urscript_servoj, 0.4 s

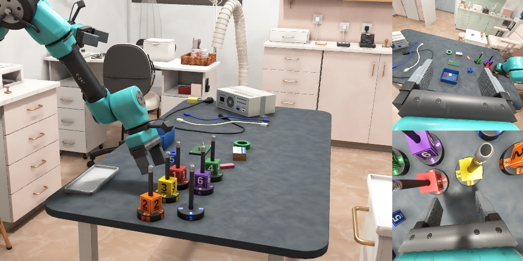R joints 17 38 110 -89 26 -80, 665 -454 77, 32 -26 -91, -63 -77 0, 70. L joints -33 18 125 23 -34 145, 574 18 383, 88 -41 -22, -43 -90 -2, 94. Camera 393 -1702 563, 29 91 -29, 96 -29 3
servoj([0.2902, 0.6674, 1.9205, -1.5496, 0.4622, -1.3895]) # right
rq_move(66) # right
servoj([-0.5748, 0.3182, 2.1763, 0.3938, -0.5976, 2.5343]) # left
rq_move(0) # left

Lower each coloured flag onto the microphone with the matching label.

servoj([0.1388, 0.6995, 1.9142, -1.4999, 0.4913, -1.4157]) # right
